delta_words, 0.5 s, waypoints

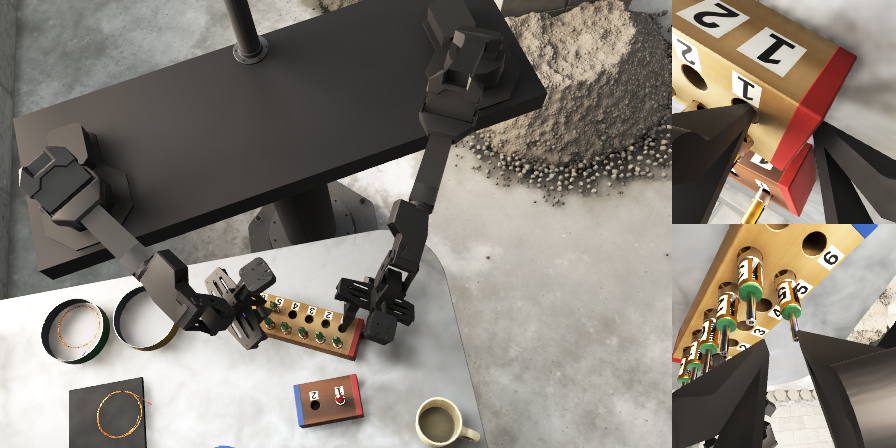R -226 1146 314, 41 87 27, -56 1 83, 18. L -66 1225 282, -46 78 -42, 88 38 -27, 35. Camera 1275, -8 92 38, 100 8 0

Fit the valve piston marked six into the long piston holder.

R right 12 up 9 near 26 tipaway 2 cw 17 tipright 3 L tipaway 0 close 10
